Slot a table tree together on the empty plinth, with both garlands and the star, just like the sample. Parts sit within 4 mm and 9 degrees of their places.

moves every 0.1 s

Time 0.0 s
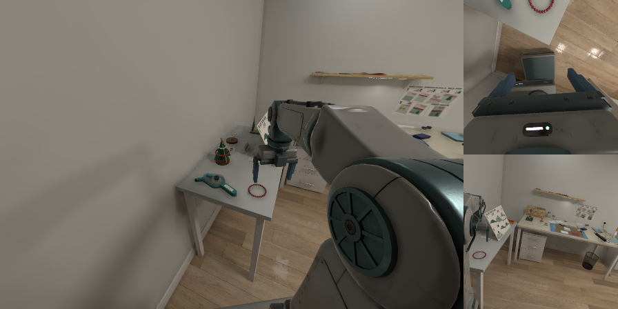C532 R536592348500600500599500512110e534526260

hold
R500498500
R500495500e500495500
R500489500e500488500
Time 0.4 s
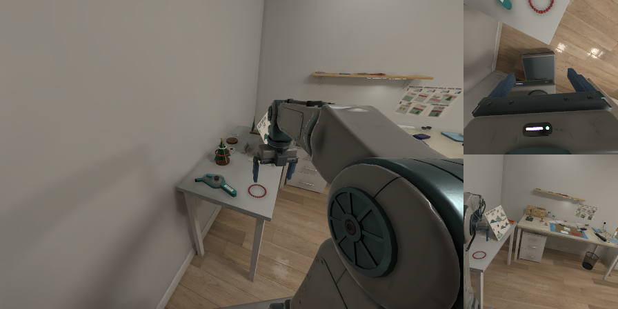C532 R536591347500600500599500512110e534527260

R500484500e500482500
R500479500e500480500
R500475500e500479500
R500474500e500479500
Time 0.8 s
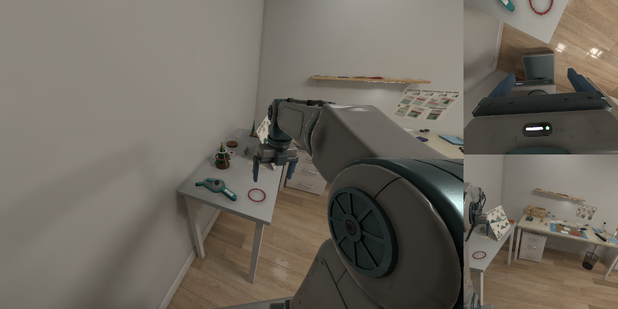C532 R536590348500600500599500512110e534527260

R500477500e500479500
R500479500e500479500
R500479500e500479500
R500478500e500479500
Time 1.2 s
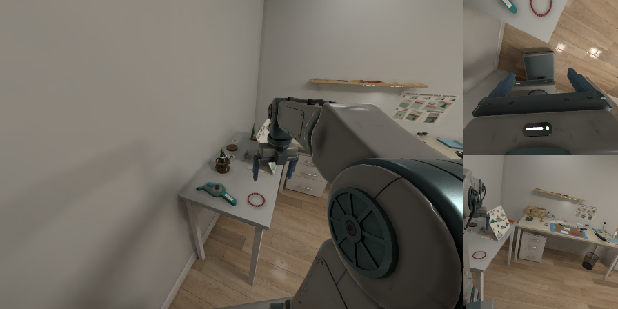C532 R536590348500600500599500512110e534527260

R500480500e500479500
R500480500e500479500
R500480500e500479500
R500479500e500479500
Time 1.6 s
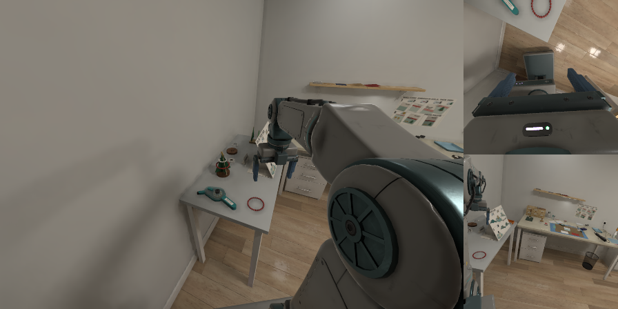C532 R536590348500600500599500512110e534527260

R500478500e500479500
R500478500e500479500
R500479500e500479500
R500480500e500479500
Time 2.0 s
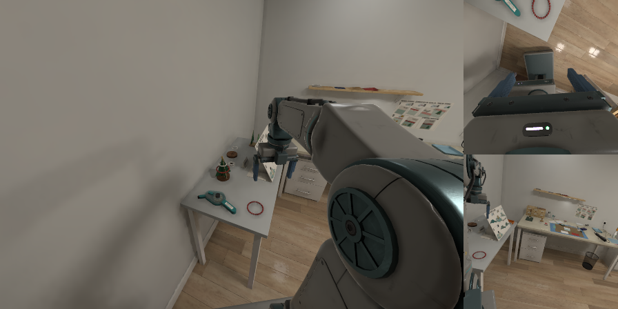C532 R536590348500600500599500512110e534527260

R501480500e500479500
R501480500e500479500
R500480500e500479500
R500479500e500479500
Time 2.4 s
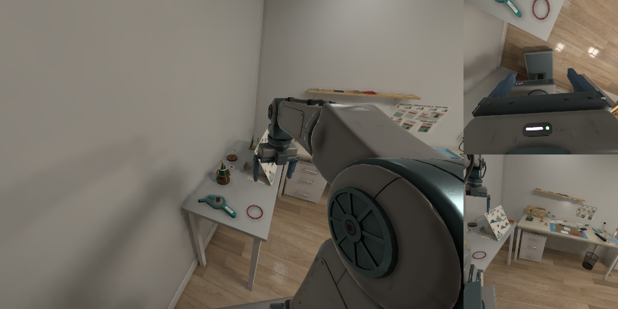C532 R536590348500600500599500512110e534527260

R500481500e500479500
R500485500e500479500
R500491500e500486500
hold
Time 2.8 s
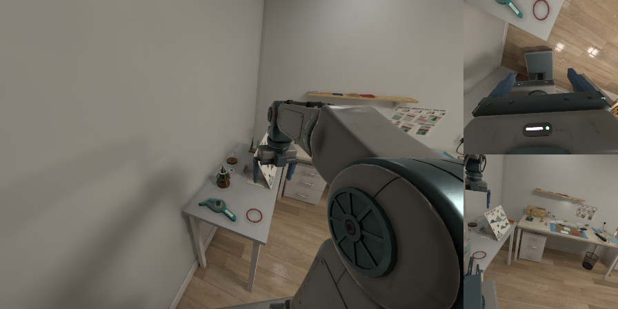C532 R536592348500600500599500512110e534526261

hold
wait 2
R500499500
B500500498
B500500492
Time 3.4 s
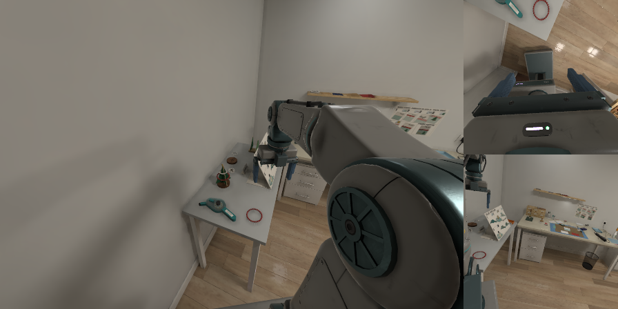C532 R536591348500600500599500512110e534526260

B500500483
B500500473
R501500500 B500500465
B500500457
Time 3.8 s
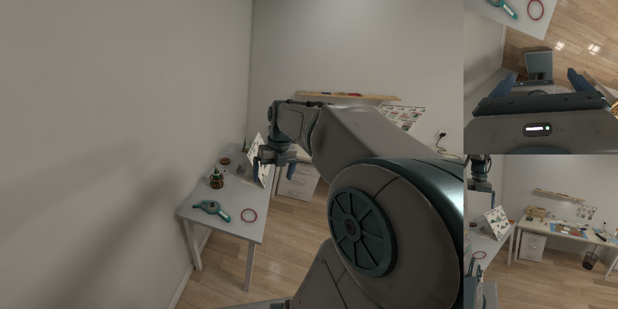C532 R536592348500600500599500512110e534526260

B500500450
B500500444
B500500438
B500500432
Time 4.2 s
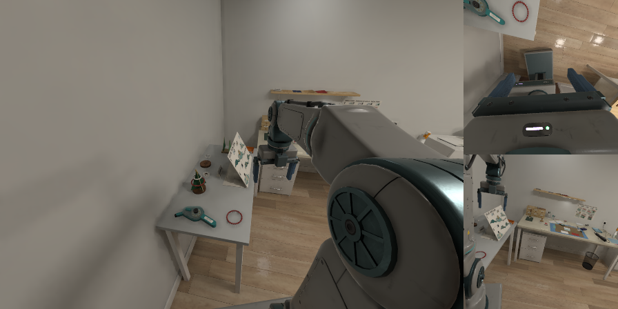C532 R536592347500600500599500512110e534526260

R501499500 B500500426
B500500422
R501500500 B500500419
B500500417
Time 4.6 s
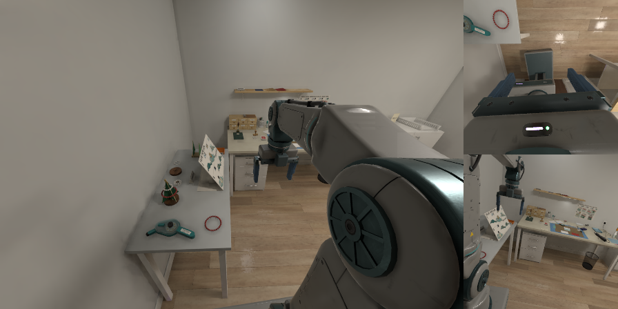C532 R536591347500600500599500512110e534526260

B500500415
B500500413
B500500413
B500500414
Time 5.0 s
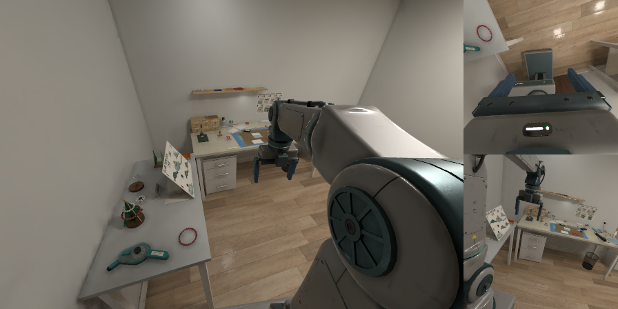C532 R536591347500600500599500512110e534526260

B500500417
B500500419
B500500423
B500500427
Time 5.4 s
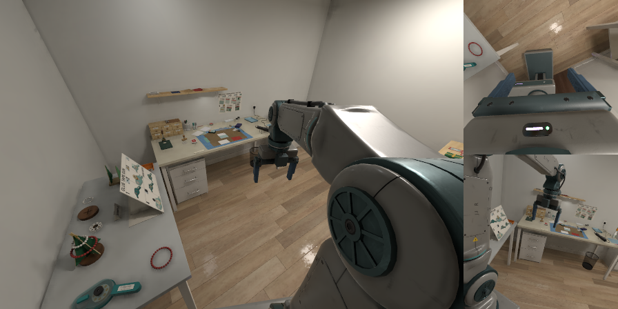C532 R536591347500600500599500512110e535526260

B500500433
B500500438
B500500445
B500500452
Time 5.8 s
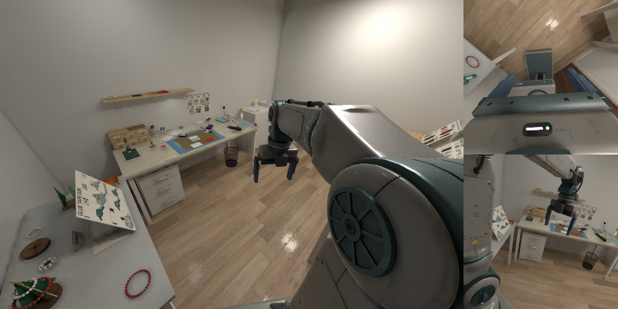C532 R536591347500600500599500512110e534526260

R499500500 B500500460
B500500468
B500500476
B500500484
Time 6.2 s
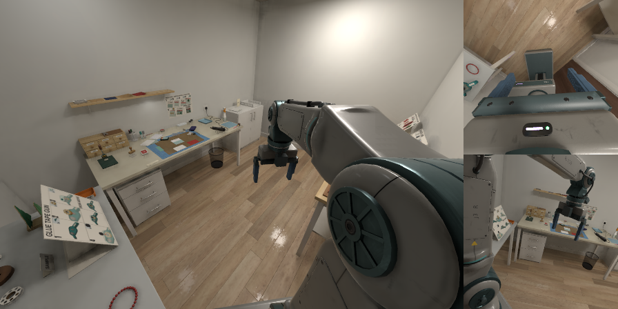C532 R536592348500600500599500512110e534526260

R499500500
B502500499
B506500503
B512500505
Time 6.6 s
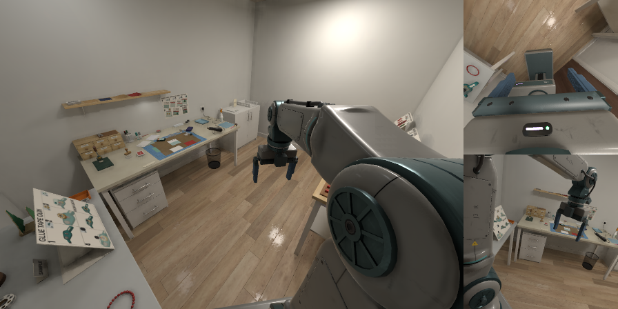C532 R536591348500600500599500512110e534526261

B518500508
B524500510
B529500511
B534500512
